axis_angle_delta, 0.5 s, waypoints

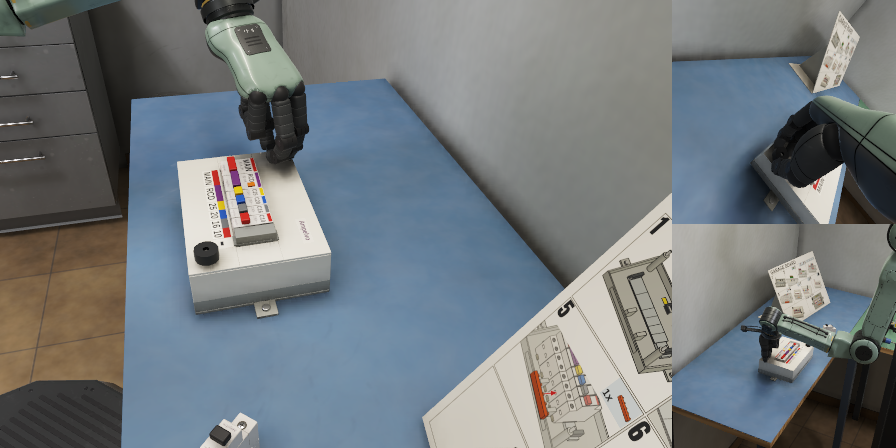R 350 -367 80, 0 0 -100, -46 -89 0, 15, tips 19 38 148, 31 73 150, 7 72 147, -14 52 67. Base. Camera -196 -732 451, 71 35 -61, 46 -89 3

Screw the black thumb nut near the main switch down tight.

position: -0.1 -0.3 0.3; rotation: -0.17 0.00 -0.98 0.5; gripper: 2.4; thumb: -0.1 -0.5 -0.1; index: 0.0 0.5 0.0; middle: 0.0 0.5 0.0; ring: 0.0 0.0 0.0
base: 0.0 0.0 0.0
